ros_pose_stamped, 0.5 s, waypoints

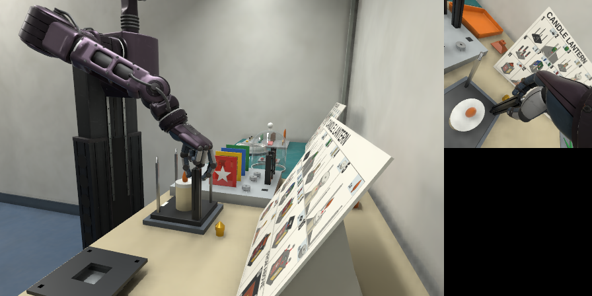R 553 -264 102, -1 -2 -100, 95 32 -1, 24, tips 12 19 104, 20 56 105, 6 56 105, -8 36 47, -18 35 43. Base. Camera 920 -757 287, -51 83 -20, 85 53 2
pose: {position: {x: 0.5533, y: -0.2644, z: 0.1021}, orientation: {x: 0.582, y: 0.813, z: -0.012, w: 0.003}}
gripper: {position: 0.0241}
thumb: {thumb_x: 0.0119, thumb_y: 0.0195, thumb_z: 0.1043}
index: {index_x: 0.0201, index_y: 0.0562, index_z: 0.1051}
middle: {middle_x: 0.0060, middle_y: 0.0563, middle_z: 0.1055}
ring: {ring_x: -0.0081, ring_y: 0.0361, ring_z: 0.0474}
little: {little_x: -0.0184, little_y: 0.0349, little_z: 0.0431}
base: {forward: 0.0000, left: 0.0000, turn_left: 0.000}

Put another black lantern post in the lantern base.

pose: {position: {x: 0.5534, y: -0.2635, z: 0.1272}, orientation: {x: 0.581, y: 0.814, z: -0.010, w: 0.005}}
gripper: {position: 0.0295}
thumb: {thumb_x: 0.0127, thumb_y: 0.0186, thumb_z: 0.1047}
index: {index_x: 0.0201, index_y: 0.0605, index_z: 0.1048}
middle: {middle_x: 0.0059, middle_y: 0.0613, middle_z: 0.1052}
ring: {ring_x: -0.0080, ring_y: 0.0326, ring_z: 0.0539}
little: {little_x: -0.0180, little_y: 0.0324, little_z: 0.0483}
base: {forward: 0.0000, left: 0.0004, turn_left: -0.001}
